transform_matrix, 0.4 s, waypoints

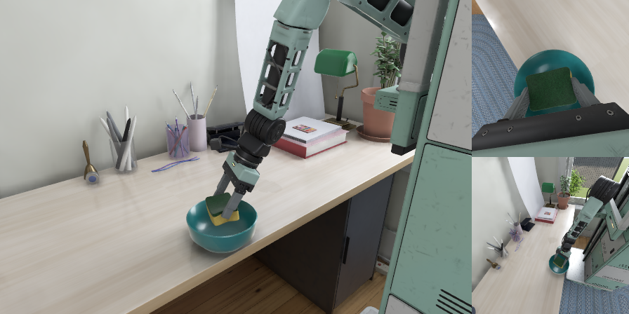R 453 362 104, 18 44 -88, 93 -38 0, 77. Camera -119 783 549, 71 -58 -41, -63 -77 0
matrix: 0.329 0.926 0.185 0.453 0.812 -0.378 0.445 0.362 0.482 0.003 -0.876 0.104; gripper: 0.077

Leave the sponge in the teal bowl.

matrix: 0.330 0.926 0.184 0.453 0.812 -0.378 0.445 0.362 0.482 0.002 -0.876 0.103; gripper: 0.076
